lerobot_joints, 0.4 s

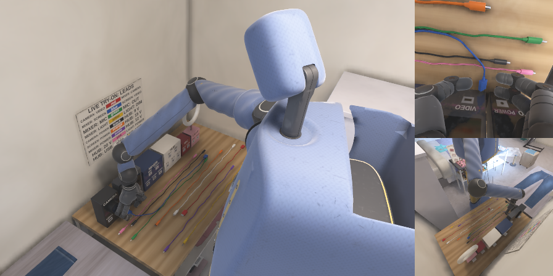R joints 66 48 -100 101 -64 -24 61, 661 -306 36, 6 -2 -100, 20 98 -1, 42, tips 0 -33 159, 15 31 160, -15 32 160. Torso joints 914. Base. Camera 96 514 1234, 19 -76 -61, -96 -28 4
{"j1.pos": 66.2, "j2.pos": 48.5, "j3.pos": -99.7, "j4.pos": 101.1, "j5.pos": -63.8, "j6.pos": -24.4, "j7.pos": 60.7, "grip.pos": 28, "thumb_x.pos": 0.0, "thumb_y.pos": -33.2, "thumb_z.pos": 158.9, "index_x.pos": 15.2, "index_y.pos": 31.4, "index_z.pos": 159.9, "middle_x.pos": -15.2, "middle_y.pos": 31.7, "middle_z.pos": 160.2, "t1.pos": 913.8, "forward.pos": 0.0, "left.pos": 0.0, "turn_left.pos": 0.0}

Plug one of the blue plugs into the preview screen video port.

{"j1.pos": 66.4, "j2.pos": 49.7, "j3.pos": -100.8, "j4.pos": 102.7, "j5.pos": -62.8, "j6.pos": -24.1, "j7.pos": 50.1, "grip.pos": 11, "thumb_x.pos": 0.0, "thumb_y.pos": -20.2, "thumb_z.pos": 158.9, "index_x.pos": 15.2, "index_y.pos": 18.2, "index_z.pos": 159.9, "middle_x.pos": -15.2, "middle_y.pos": 18.3, "middle_z.pos": 160.2, "t1.pos": 913.7, "forward.pos": 0.0, "left.pos": 0.0, "turn_left.pos": 0.0}
